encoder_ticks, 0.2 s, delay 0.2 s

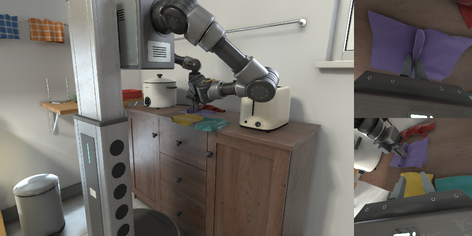R joints 39 41 -100 134 39 -59 57, 417 -94 891, 67 47 -57, 32 -88 -35, 40. L joints 78 -2 -104 58 -73 -4 146, 564 37 817, 0 0 -100, -9 -100 0, 11. Torso joints 777. Base. Camera -528 -755 1080, 74 64 -23, 65 -76 -1
2491,2520,913,3572,2486,1373,2702,40,2931,2028,870,2710,1222,2005,3705,11,777,0,0,2048

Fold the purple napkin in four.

2491,2520,913,3572,2486,1373,2702,40,2934,2031,873,2717,1218,2004,3709,0,777,0,0,2048
